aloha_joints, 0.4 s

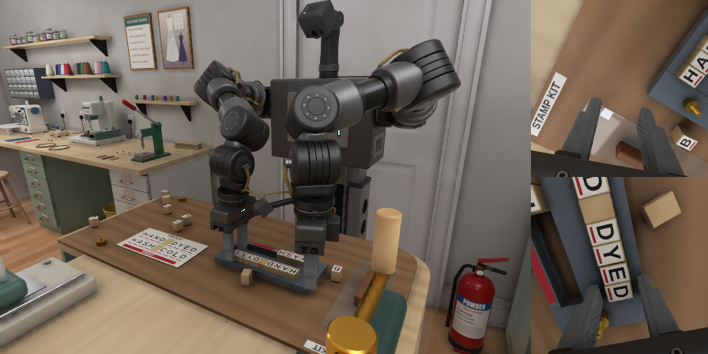R joints 105 -13 -126 62 -60 31 -104, 592 19 45, 0 0 -100, 100 3 0, 36. L joints 107 16 -122 68 -71 25 -109, 640 231 87, 0 0 -100, -94 -35 0, 36. Torso joints 721. Base. Camera 1103 445 433, -79 -53 -30, -55 84 -2
[1.874, 0.284, -2.134, 1.182, -1.237, 0.444, -1.897, 0.33, 1.834, -0.226, -2.208, 1.074, -1.052, 0.543, -1.810, 0.33, 0.721, 0.000, 0.000, 0.000]

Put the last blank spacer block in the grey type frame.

[1.873, 0.278, -2.132, 1.180, -1.238, 0.444, -1.892, 0.33, 1.908, -0.174, -2.164, 1.158, -1.088, 0.553, -1.785, 0.33, 0.721, 0.000, 0.000, 0.000]
